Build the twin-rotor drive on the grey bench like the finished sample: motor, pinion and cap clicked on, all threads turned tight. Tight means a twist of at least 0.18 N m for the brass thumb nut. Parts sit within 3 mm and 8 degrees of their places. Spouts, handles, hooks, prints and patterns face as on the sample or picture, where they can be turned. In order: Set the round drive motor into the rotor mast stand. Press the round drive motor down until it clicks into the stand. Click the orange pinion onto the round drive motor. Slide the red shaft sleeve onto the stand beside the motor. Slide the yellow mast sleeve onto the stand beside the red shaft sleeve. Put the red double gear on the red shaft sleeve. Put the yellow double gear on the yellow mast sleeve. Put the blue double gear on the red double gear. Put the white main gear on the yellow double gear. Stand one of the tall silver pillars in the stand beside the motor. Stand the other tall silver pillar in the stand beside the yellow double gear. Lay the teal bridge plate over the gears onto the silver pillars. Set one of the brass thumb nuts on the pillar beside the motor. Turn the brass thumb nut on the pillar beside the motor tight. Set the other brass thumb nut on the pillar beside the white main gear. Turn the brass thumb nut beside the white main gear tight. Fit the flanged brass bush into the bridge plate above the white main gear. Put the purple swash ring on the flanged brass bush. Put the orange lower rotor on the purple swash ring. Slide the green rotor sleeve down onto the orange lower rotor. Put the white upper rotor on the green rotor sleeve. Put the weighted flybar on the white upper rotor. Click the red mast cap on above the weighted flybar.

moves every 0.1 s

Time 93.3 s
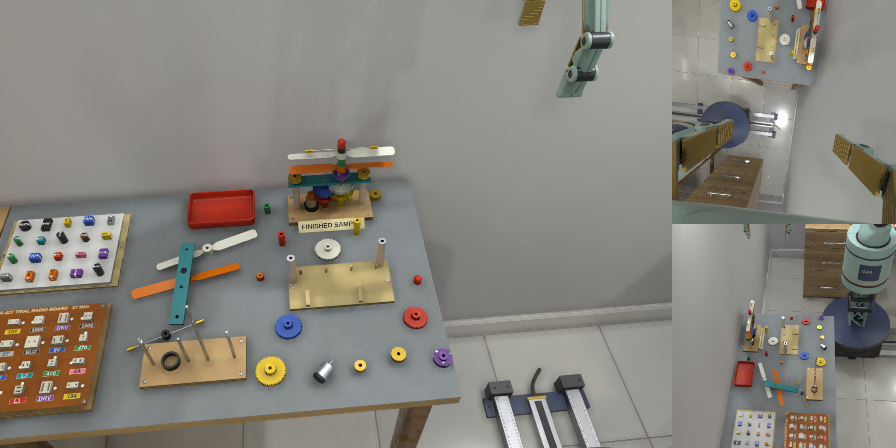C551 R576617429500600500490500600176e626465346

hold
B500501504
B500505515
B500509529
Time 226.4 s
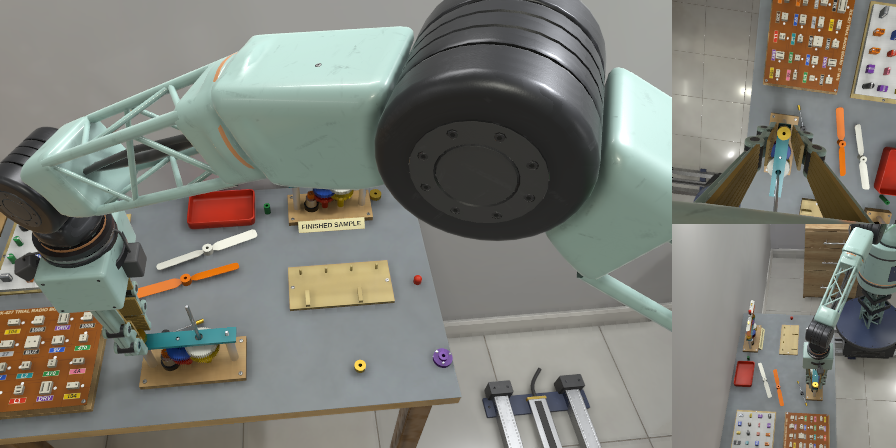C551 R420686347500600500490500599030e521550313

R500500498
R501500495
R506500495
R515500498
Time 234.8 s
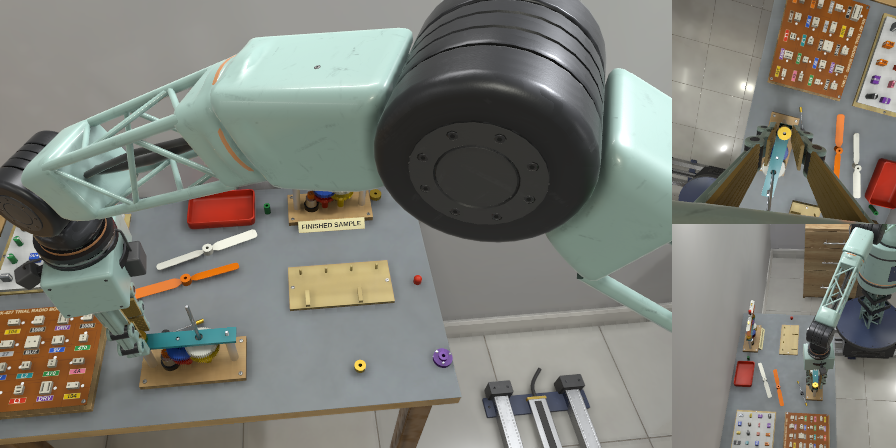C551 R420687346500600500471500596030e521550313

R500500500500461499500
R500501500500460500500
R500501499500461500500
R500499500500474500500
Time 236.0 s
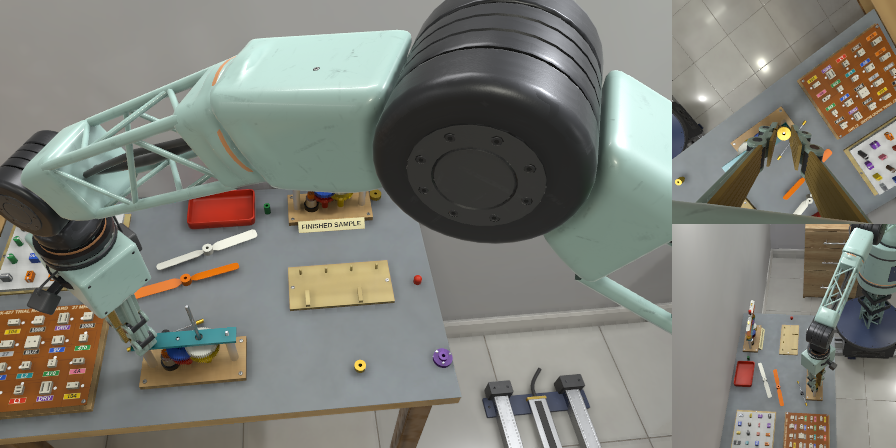C551 R420687347500600500421500561024e520550313

hold
hold
R500498500500508500500
R500497500500518500500
R500497500500529500500
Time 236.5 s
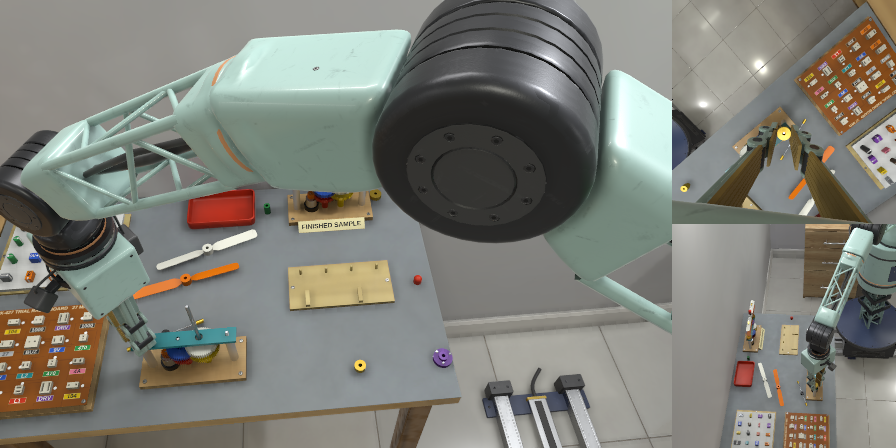C551 R420687347500600500428500570024e520550313

R500497500500537500500
R500496500500541500500
R501496500500542500500
R501497500500542500500
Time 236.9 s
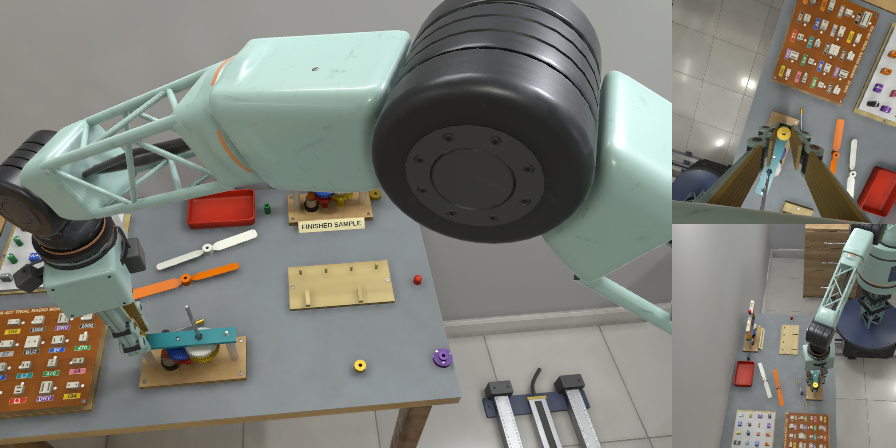C551 R420687347500600500477500597024e520550313

R500497500500541500500
R500497500500542500500
R500497500500542500500
R500497500500543500500
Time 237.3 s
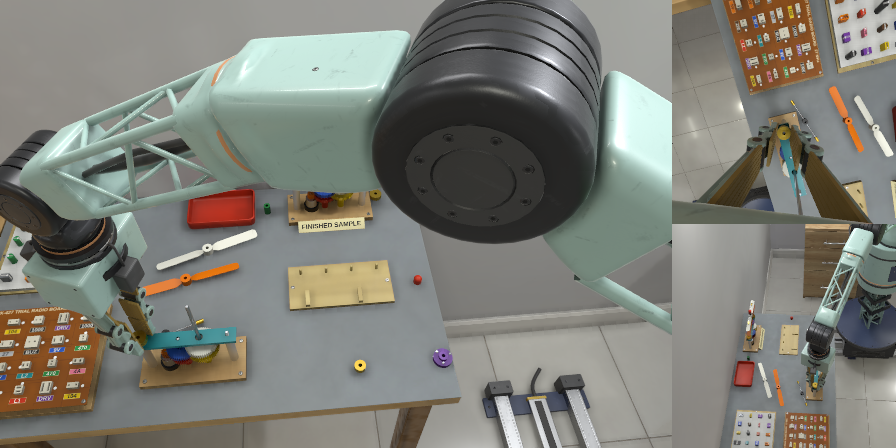C551 R420687347500600500535500594025e520550313

R500497500500543500500
R501497500500537500500
R500498499500522501500
hold
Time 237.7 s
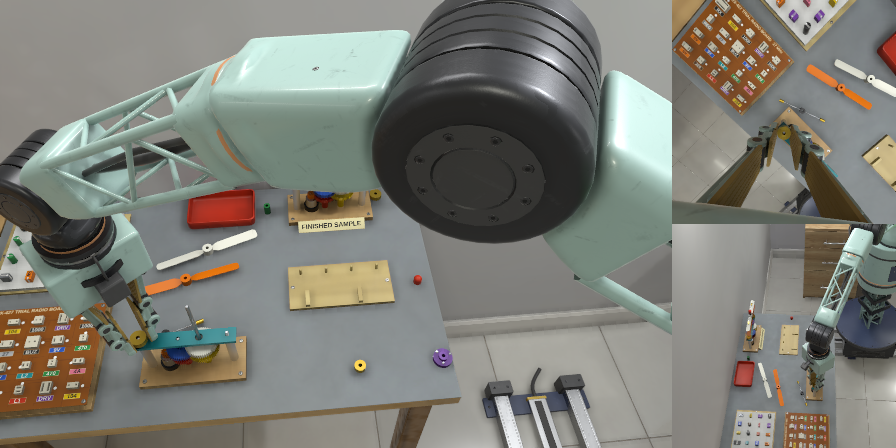C551 R420687347500600500574500568024e521550313

hold
R500498500500503500513
hold
hold
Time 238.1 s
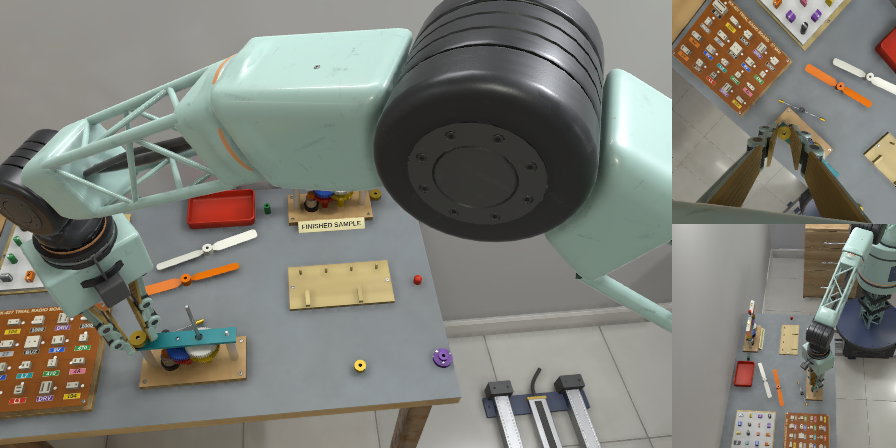C551 R420687347500600500575500567024e521550313

hold
hold
hold
hold
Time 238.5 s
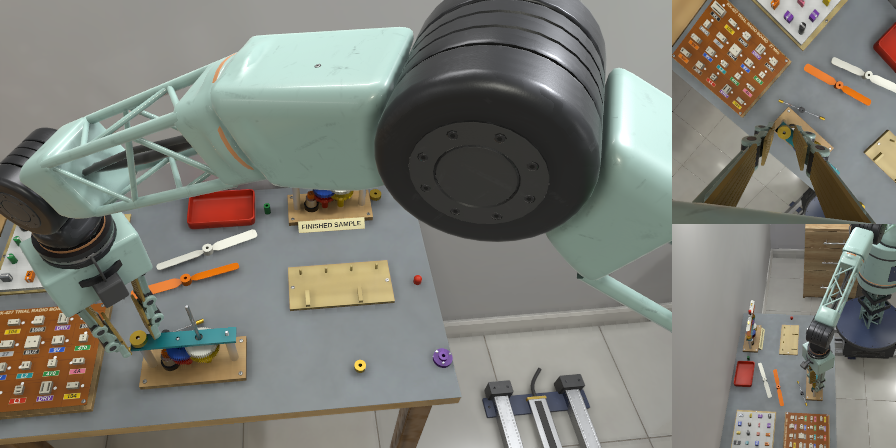C551 R420686347500600500576500565037e521550313

hold
R500494500
R500485500500500500497
R501473500500498500500
R503466502500497500500
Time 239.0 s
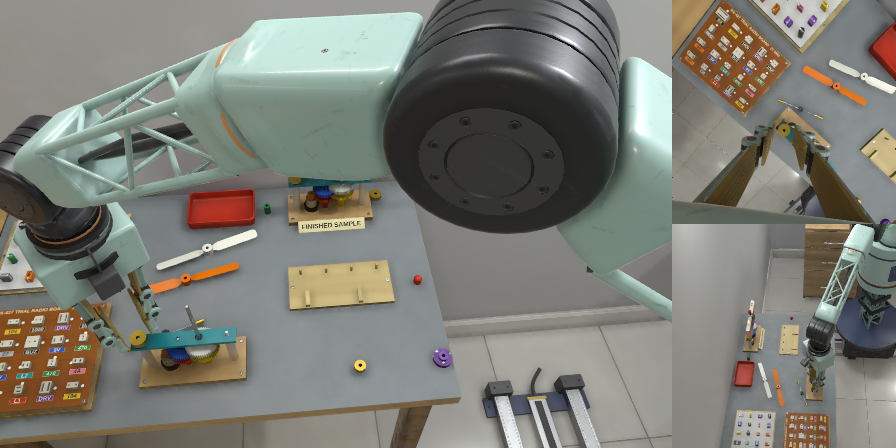C551 R420680347500600500575500566035e522546313

R509468508501495500500
R516476516501494499500
R525486525501493499500
R533493532501491499500
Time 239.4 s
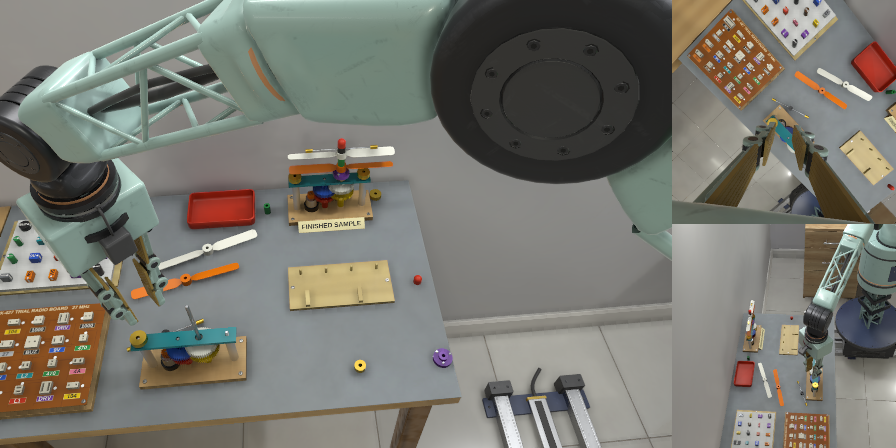C551 R427669353499600502569499572034e528536315

R540498534501490499500
R542501534502490499500
R545504530502490499500
R546506527502490499500
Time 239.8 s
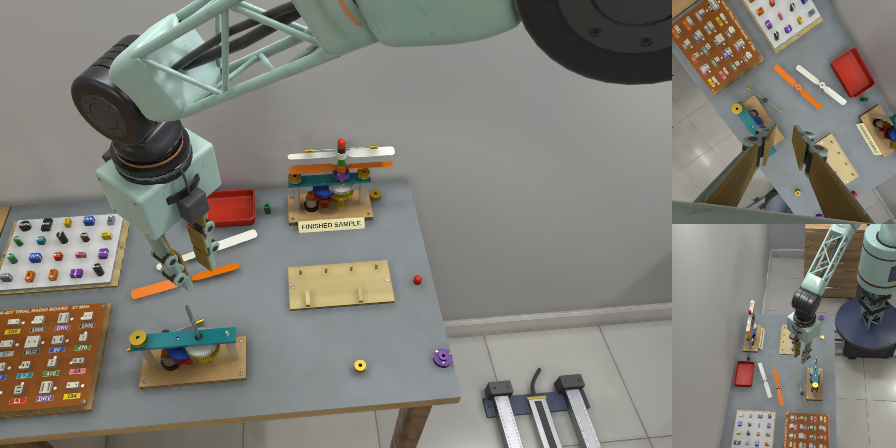C551 R445670368499600504557498582034e539525322

R548508525502491498500
R549508523502491498500
R549510521502490498500
R550510520502490498500
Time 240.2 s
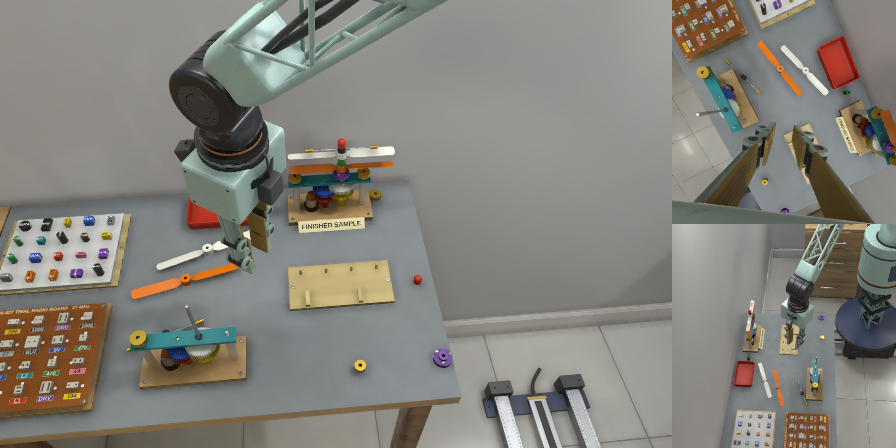C551 R466674379498600506544495590034e549516328

R549511520502490498500
R550511520502490498500
R549511519502490497500
R549511519502491497500
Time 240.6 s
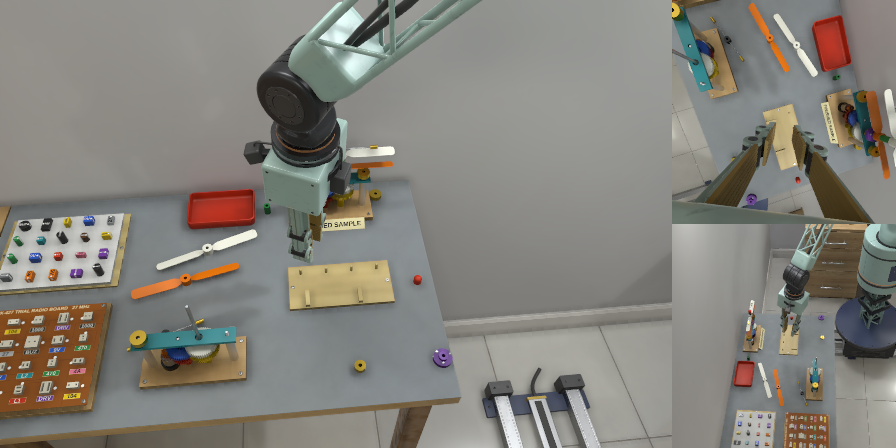C551 R488679388497600509529492595034e559510334

R549511520502491497500
R550511521502490497500
R549512522502490498500
R547513523502491498500
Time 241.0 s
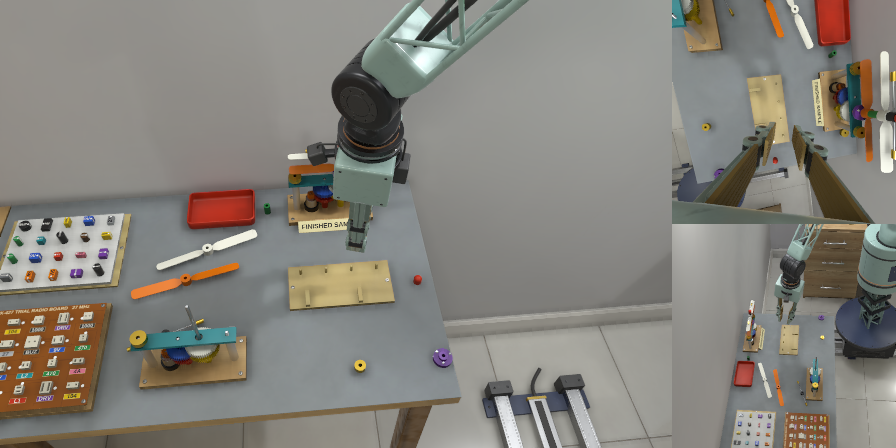C551 R509684397497599511514489598034e568507342

R545514527502491497500
R541515531503490497500
R537518536503490497500
R532519539502491497500
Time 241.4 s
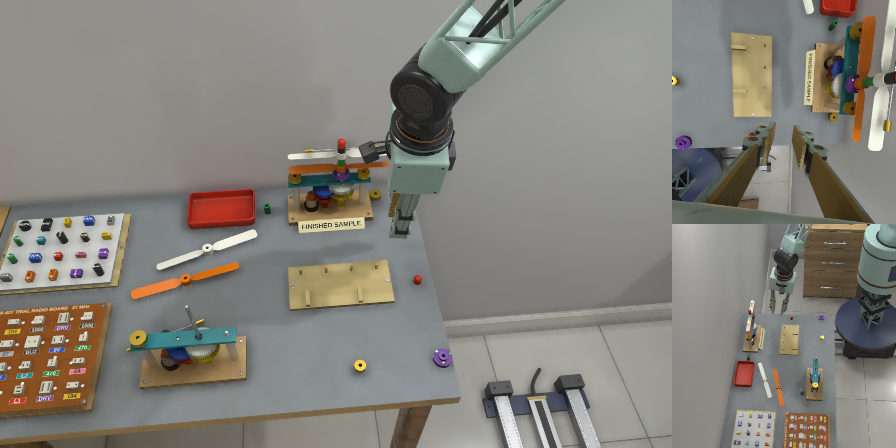C551 R527691411497599514499486599034e576508353

R523520544502492498500
R516520547502494498500
R508522548
R502521548
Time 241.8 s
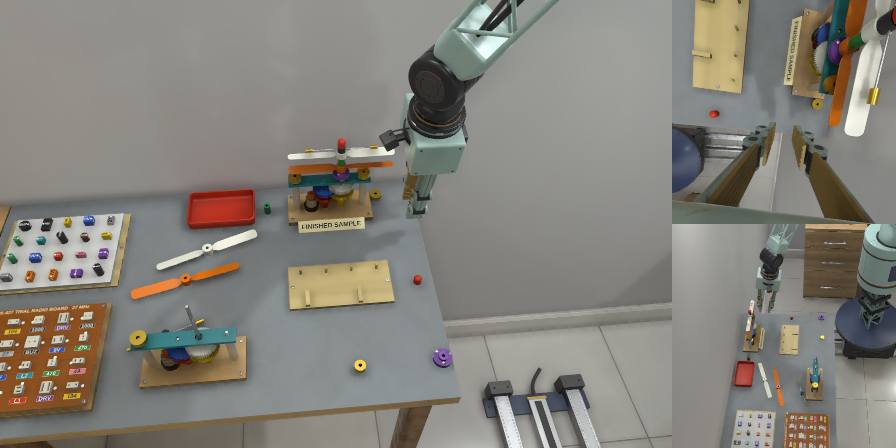C551 R535700431498599514489486598034e579519367

R497517541502500500500
R495513532
R495509520
R497504511
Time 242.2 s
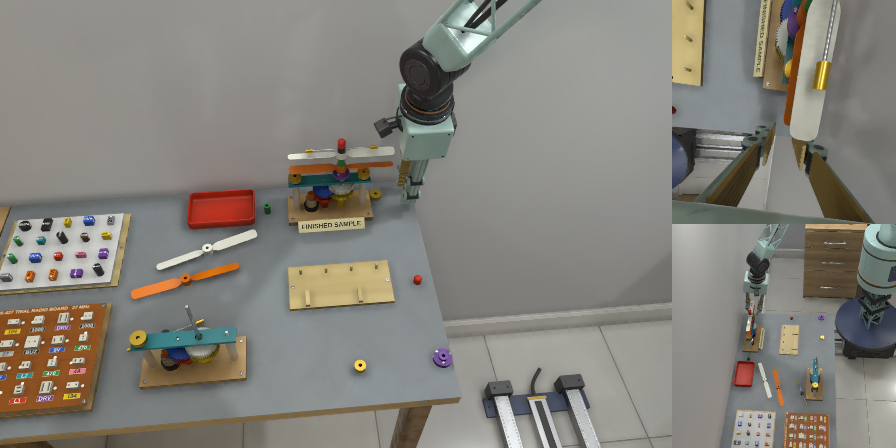C551 R534706445499599514489486598034e579529375

R499501505
R499500502
hold
hold
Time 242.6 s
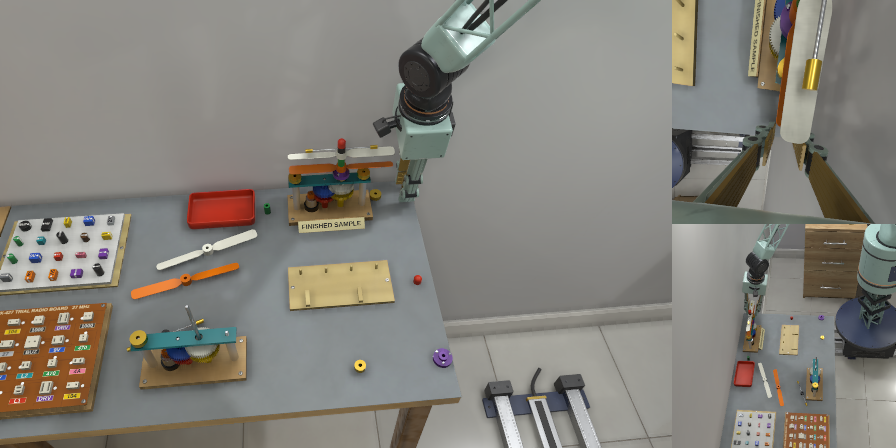C551 R533706446498599515489485598034e578529376

hold
hold
R494502499
R486503499
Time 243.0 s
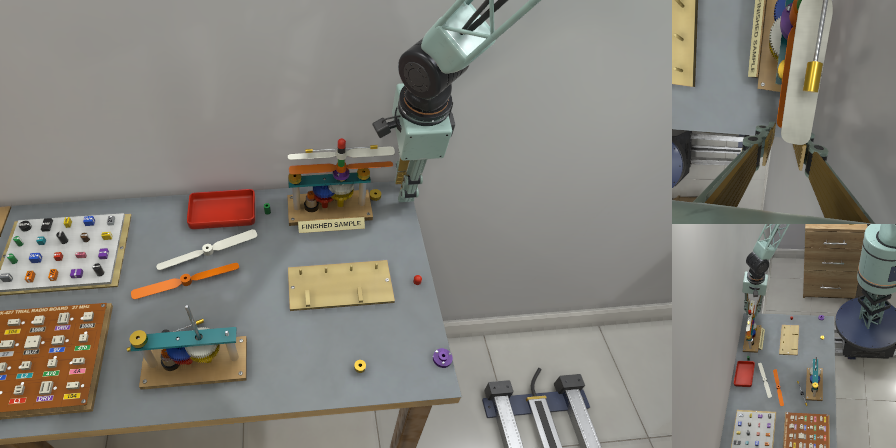C551 R532706446498599516489484598034e578529376

R479505499
R475506499
R477506499
R483505499
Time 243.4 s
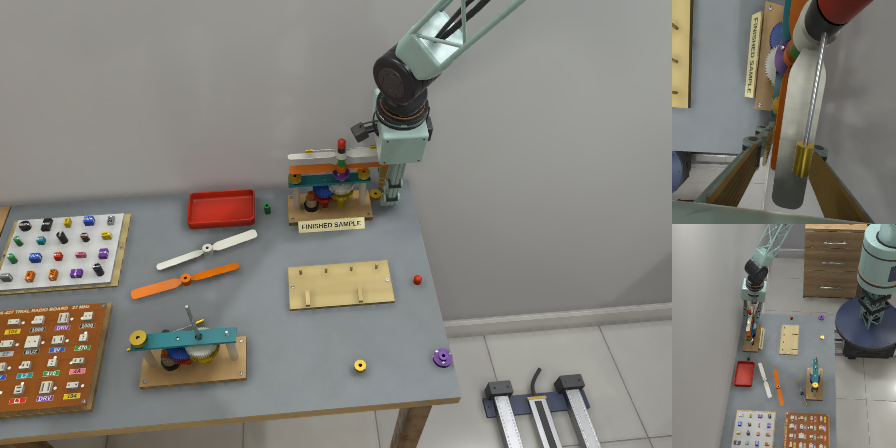C551 R523709445499599515489485598034e572534374

R489502499
R493501500
R497501500
hold
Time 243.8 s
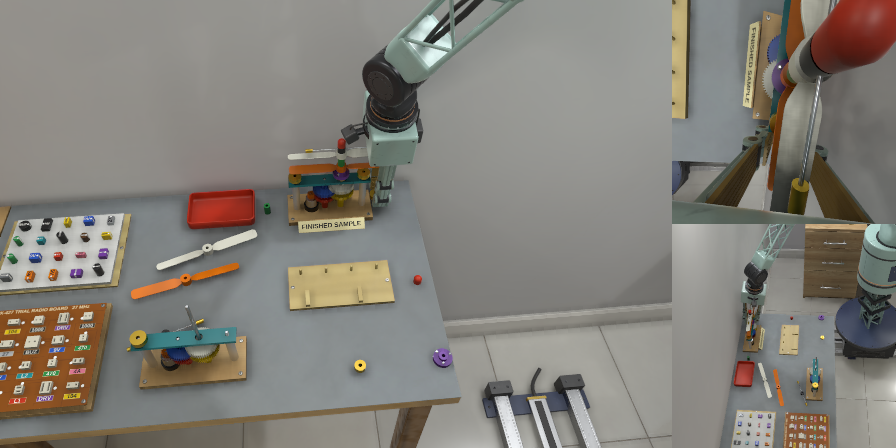C551 R519709445499599516489484598034e570536374

R500500500500500500466
R501500501
R500501500
hold
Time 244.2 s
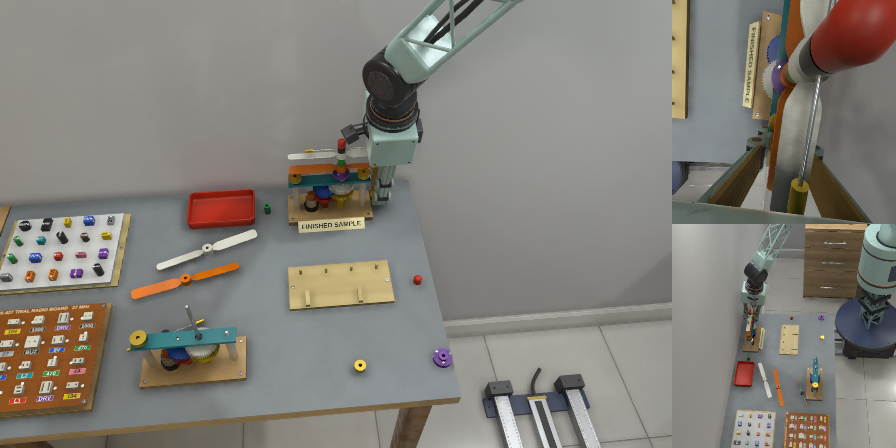C551 R519710445499599516489484598025e570536374

hold
hold
hold
hold
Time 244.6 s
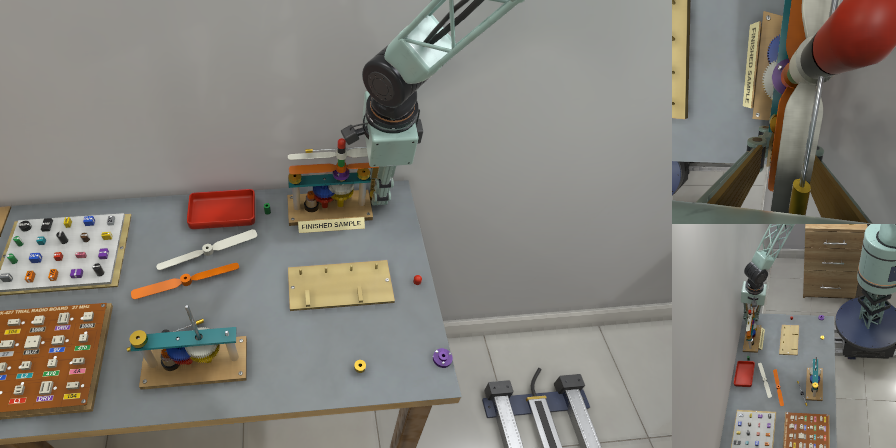C551 R519710445499599516489484598024e570536374

R505498500
R511495500
R522493501
R531493501
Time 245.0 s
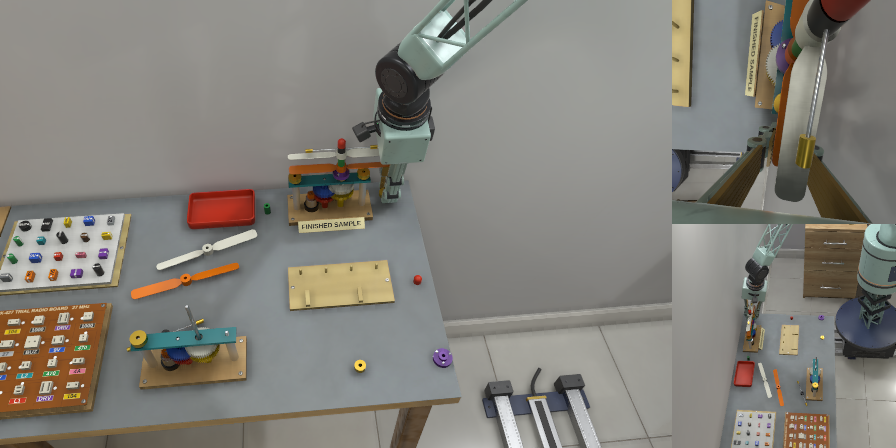C551 R526708445498599516489484598024e573533374

R531493497
R525492490
R516488478
R509485467
